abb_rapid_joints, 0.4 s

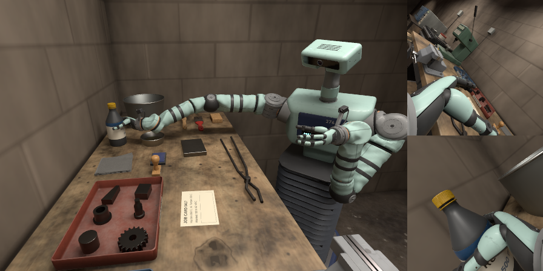R joints 89 77 -104 39 33 -46 -152, 659 -776 100, 89 -43 -12, -43 -90 0, 81, tips 13 -16 100, 18 92 103, 3 90 105. L joints 42 -12 -12 144 36 -98 117, 460 -6 189, 33 -95 3, -95 -32 3, 81, tips 13 10 103, 20 -89 104, 6 -89 105. Torso joints 147. Camera 1140 152 455, -72 -57 -40, -62 78 -1
T_ROB_R: MoveAbsJ [89.1,77.2,-103.8,39.4,33.0,-45.9,-152.4], vmax, fine, tool0;
T_ROB_R: g_MoveTo 80.6;
T_ROB_R: Set_thumb [12.7,-15.8,100.3];
T_ROB_R: Set_index [17.8,92.3,102.8];
T_ROB_R: Set_middle [3.4,90.4,105.0];
T_ROB_L: MoveAbsJ [42.5,-12.5,-11.6,144.4,35.9,-98.0,116.6], vmax, fine, tool0;
T_ROB_L: g_MoveTo 80.6;
T_ROB_L: Set_thumb [12.7,10.3,103.3];
T_ROB_L: Set_index [19.8,-88.9,104.3];
T_ROB_L: Set_middle [5.5,-89.4,105.3];
Set_torso [146.5];

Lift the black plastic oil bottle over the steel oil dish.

T_ROB_R: MoveAbsJ [89.1,77.2,-103.8,39.3,33.0,-45.9,-152.4], vmax, fine, tool0;
T_ROB_R: Set_thumb [12.6,-7.5,104.6];
T_ROB_R: Set_index [17.8,93.8,101.6];
T_ROB_R: Set_middle [3.4,81.8,105.2];
T_ROB_L: MoveAbsJ [42.5,-12.5,-11.7,144.3,35.8,-98.1,116.7], vmax, fine, tool0;
T_ROB_L: Set_thumb [12.7,10.2,103.3];
T_ROB_L: Set_index [19.8,-89.0,104.3];
T_ROB_L: Set_middle [5.6,-89.5,105.3];
